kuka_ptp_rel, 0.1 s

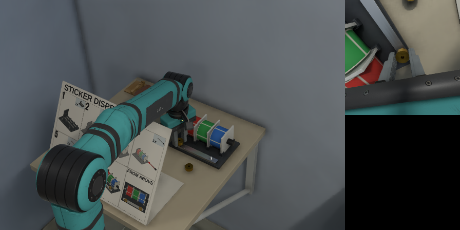R joints 1 -1 112 0 69 -60, 625 -9 859, 0 0 -100, -85 52 0, 25. Base. Camera -402 -466 1946, 69 32 -65, 38 -92 -5

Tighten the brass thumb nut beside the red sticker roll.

PTP_REL {A1 0.00, A2 0.01, A3 0.00, A4 0.02, A5 0.05, A6 10.61}
GRIP(12.4)
